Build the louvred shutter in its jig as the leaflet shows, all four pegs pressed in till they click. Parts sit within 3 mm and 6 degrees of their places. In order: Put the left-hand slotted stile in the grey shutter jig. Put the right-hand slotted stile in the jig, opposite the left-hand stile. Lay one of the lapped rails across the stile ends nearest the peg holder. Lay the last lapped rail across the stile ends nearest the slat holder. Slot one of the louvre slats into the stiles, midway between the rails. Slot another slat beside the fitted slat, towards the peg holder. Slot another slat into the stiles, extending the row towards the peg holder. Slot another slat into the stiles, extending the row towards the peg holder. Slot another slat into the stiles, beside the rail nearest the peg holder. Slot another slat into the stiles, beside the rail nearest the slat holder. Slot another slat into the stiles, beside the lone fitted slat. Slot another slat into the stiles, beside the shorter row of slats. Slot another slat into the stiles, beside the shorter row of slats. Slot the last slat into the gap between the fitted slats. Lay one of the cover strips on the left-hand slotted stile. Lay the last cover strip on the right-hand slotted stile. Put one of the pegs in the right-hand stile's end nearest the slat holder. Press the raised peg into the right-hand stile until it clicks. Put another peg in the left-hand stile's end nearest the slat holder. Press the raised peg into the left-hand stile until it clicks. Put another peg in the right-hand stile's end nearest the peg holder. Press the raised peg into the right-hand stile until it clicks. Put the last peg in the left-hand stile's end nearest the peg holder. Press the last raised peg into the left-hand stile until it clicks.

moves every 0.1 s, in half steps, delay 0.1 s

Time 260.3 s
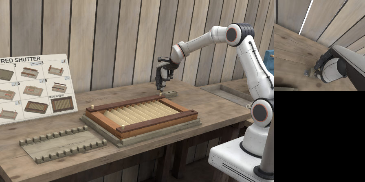C518 R554658749500600500466499594001t522556676i534575678m509580678r486557592l470556583e620552639

R501494498r500500496l501501497
R501478498t501510497r500500496l501501497
R503460497r500501496l500501497
R509452484500504500500r500501496l500501497
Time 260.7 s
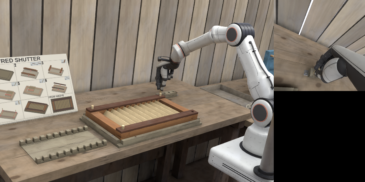C518 R554656749500600500466499594000t522557676i533575678m508580677r486557587l470557578e620551638

R515456463498508499500
R525458440500514500500r499501496l500501497
R534458422500520500500
R539458413498522499500
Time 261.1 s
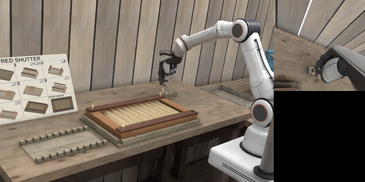C518 R557647742499600501472499596000t522557676i533575678m508580677r486558583l470558574e624544630

R539462410500522497500m500494497r500502498l500501499
R540468406498522496500
R540476406497522497500
R541486404497524497500
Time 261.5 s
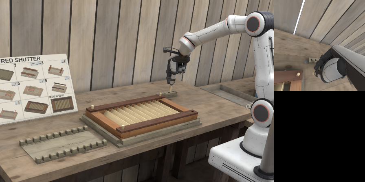C518 R565639722499600502488498599000t522557676i533575678m509580677r486560580l469560572e632535613

R543496405497524497500
R544500404497524497500
R543504403497524497500
R543506403497524497500
